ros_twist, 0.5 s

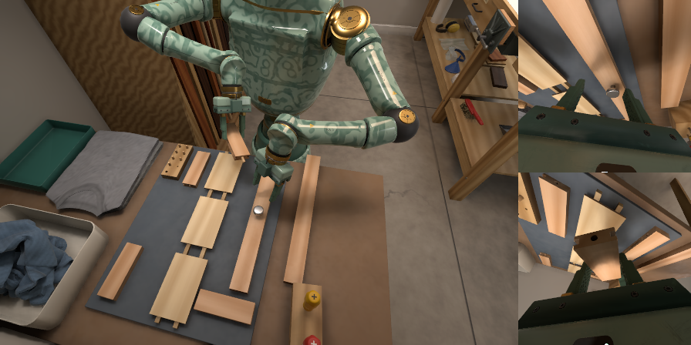R 400 30 950, 49 27 -83, -78 56 -28, 50. L 497 208 893, 34 -11 -93, 32 95 0, 70. Base. Camera 866 445 1569, -49 -34 -80, -53 85 -3

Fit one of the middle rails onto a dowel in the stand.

right_twist: {linear: {x: -0.105, y: 0.054, z: -0.071}, angular: {x: 0.32, y: 0.40, z: 0.46}}
right_gripper: {position: 0.040}
left_twist: {linear: {x: -0.031, y: -0.020, z: 0.020}, angular: {x: -0.04, y: 0.04, z: -0.19}}
left_gripper: {position: 0.076}
cmd_vel: {linear: {x: 0.000, y: 0.000}, angular: {z: 0.000}}
